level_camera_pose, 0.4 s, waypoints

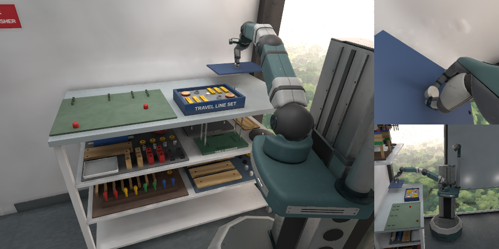R 301 345 1371, 0 100 0, 0 0 100, 11, tips 16 28 124, 15 63 125, 6 45 63. Base. Camera 460, 0 49 87, 100 -1 0
R575586593500600500500500600011t500500500i500500500m500500500 B500500500

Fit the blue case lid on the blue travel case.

R575585593500600500499500600000t501517495i503484495
